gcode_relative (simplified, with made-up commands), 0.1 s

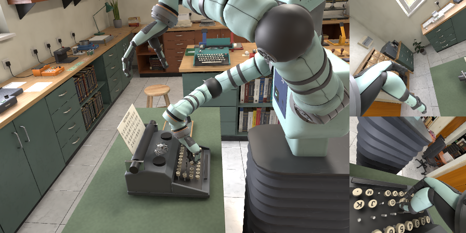R 388 7 85, 10 -9 -99, -76 64 -14, 3, tips 13 28 104, 13 51 105, 5 37 56. L 469 241 544, 0 0 -100, -87 -50 0, 81, tips 13 10 103, 18 -89 104, 3 -90 105. Base. Camera 306 888 746, 14 -88 -46, -99 -12 -7

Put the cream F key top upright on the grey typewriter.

T1 G91 G1 X0.0 Y-0.6 Z-1.7 A0.0 B0.0 C1.0 S0.0
